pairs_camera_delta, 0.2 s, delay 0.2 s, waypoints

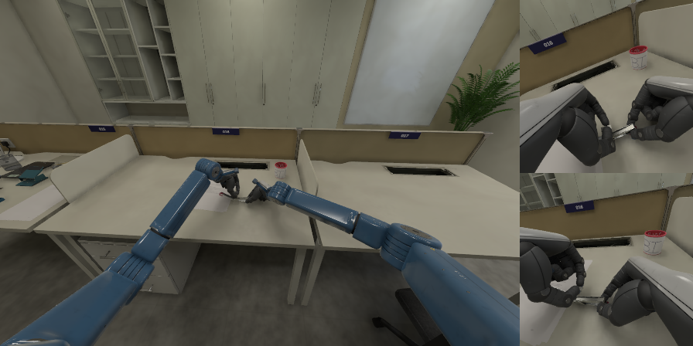R -60 144 962, -64 56 52, 21 -52 82, 0, tips 22 52 176, 24 76 178, 9 63 92, -14 60 82, -30 58 74. L -123 113 960, 28 82 50, -5 53 -84, 0, tips 24 -52 155, 26 -77 157, 9 -64 92, -14 -60 82, -31 -58 75. Camera 656, 0 -85 -53

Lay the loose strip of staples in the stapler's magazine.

R: position x=+0 y=+1 z=+0 rotation rx=-0.3 ry=+0.0 rz=-0.1 grip=+1 thumb thumb_x=+0 thumb_y=+8 thumb_z=-2 index index_x=+1 index_y=-8 index_z=-3 middle middle_x=+0 middle_y=+0 middle_z=-1 ring ring_x=+0 ring_y=+0 ring_z=-1 little little_x=+0 little_y=+1 little_z=-1 | L: position x=-1 y=+3 z=-1 rotation rx=-0.3 ry=+0.4 rz=-0.2 thumb thumb_x=+1 thumb_y=-3 thumb_z=-1 index index_x=+1 index_y=+3 index_z=-2 middle middle_x=+0 middle_y=+1 middle_z=+2 ring ring_x=+0 ring_y=+1 ring_z=+1 little little_x=+0 little_y=+1 little_z=+1
